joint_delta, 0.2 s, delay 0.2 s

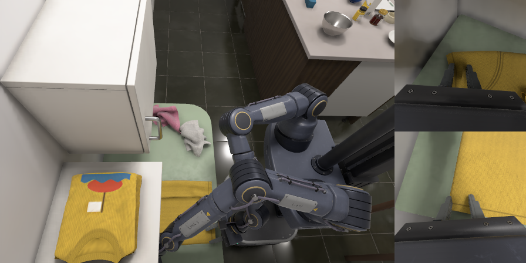R joints -23 92 45 84 -121 69 105, 435 236 818, 57 16 -80, 26 -97 0, 34. L joints -14 78 -47 70 -34 -4 67, 727 309 817, 67 27 -69, 37 -93 0, 24. Torso joints 550. Base. Camera 573 325 1735, -10 -51 -85, -100 4 9

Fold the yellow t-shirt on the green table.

R499502499498500499500494 L501504498499502498501505 B500500500
